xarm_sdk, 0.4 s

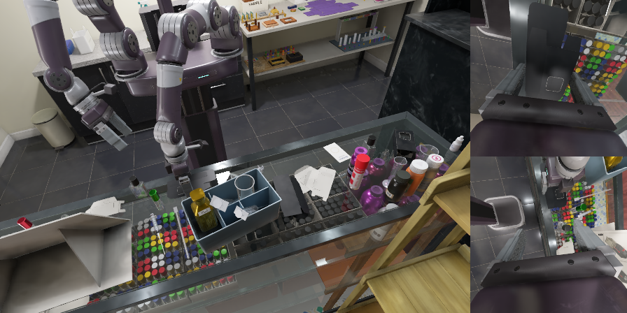R 383 -227 196, 22 40 -89, 97 -1 24, 94. L 467 -80 13, 1 0 -100, 100 2 1, 87. Base. Camera 1073 14 682, -70 10 -70, 24 96 -11
right.set_servo_cartesian([382.8, -227.1, 196.0, 165.2, -22.8, 95.5])
right.set_gripper_position(850)
left.set_servo_cartesian([467.4, -80.3, 12.8, 179.4, 0.0, 91.2])
left.set_gripper_position(791)
base.move(0.0, 0.0, 0.0)

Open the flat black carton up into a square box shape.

right.set_servo_cartesian([383.5, -227.2, 195.8, 165.2, -22.8, 95.5])
left.set_servo_cartesian([465.1, -79.8, 13.4, 174.1, -0.1, 91.2])
left.set_gripper_position(736)
base.move(-0.1, 0.1, 0.0)
